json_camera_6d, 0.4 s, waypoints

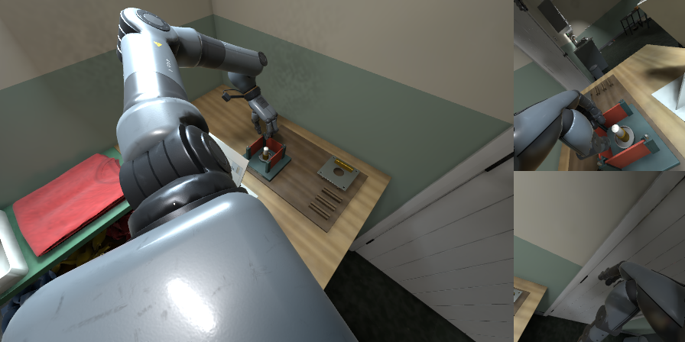R 472 -96 233, 0 58 82, 86 -42 30, 96, tips 17 -13 122, 29 106 123, 6 107 125, -18 107 121. L 26 -147 770, 4 63 77, -79 -46 41, 23, tips 17 -27 124, 25 -67 124, 6 -67 124, -13 -40 67. Base. Head 59 55. Camera 696, 0 -57 -82
{"right": {"position": [0.472, -0.096, 0.233], "rotation": [-0.514, -0.702, 0.493, 0.858, -0.421, 0.296], "gripper": 0.096, "thumb": [0.017, -0.013, 0.122], "index": [0.029, 0.106, 0.123], "middle": [0.006, 0.107, 0.125], "ring": [-0.018, 0.107, 0.121]}, "left": {"position": [0.026, -0.147, 0.770], "rotation": [-0.615, 0.625, -0.481, -0.788, -0.459, 0.411], "gripper": 0.023, "thumb": [0.017, -0.027, 0.124], "index": [0.025, -0.067, 0.124], "middle": [0.006, -0.067, 0.124], "ring": [-0.013, -0.040, 0.067]}, "base": [0.000, 0.000, 0.000], "head": [1.030, 0.959]}

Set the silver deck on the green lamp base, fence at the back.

{"right": {"position": [0.473, -0.096, 0.233], "rotation": [-0.514, -0.702, 0.493, 0.858, -0.421, 0.296], "gripper": 0.096, "thumb": [0.017, -0.013, 0.122], "index": [0.029, 0.106, 0.124], "middle": [0.006, 0.107, 0.125], "ring": [-0.018, 0.107, 0.121]}, "left": {"position": [0.119, -0.124, 0.771], "rotation": [-0.251, 0.773, -0.582, -0.967, -0.176, 0.183], "gripper": 0.026, "thumb": [0.017, -0.025, 0.123], "index": [0.026, -0.068, 0.124], "middle": [0.006, -0.068, 0.124], "ring": [-0.013, -0.040, 0.066]}, "base": [0.000, 0.000, 0.000], "head": [1.030, 0.958]}
